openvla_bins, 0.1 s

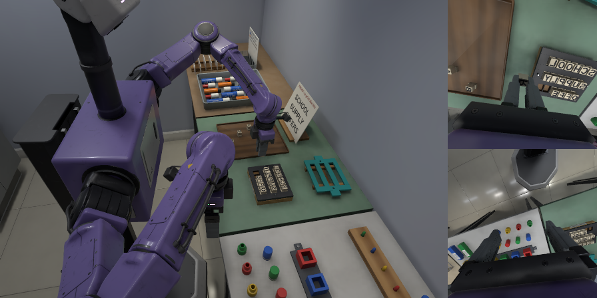R -27 158 682, -1 73 69, -3 -69 73, 94. L 140 6 1066, -1 72 69, 22 67 -71, 17. Base. Camera 819, 1 -73 -69

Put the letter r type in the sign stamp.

128 128 128 128 128 128 255 126 133 123 128 156 154 30 128 128 128
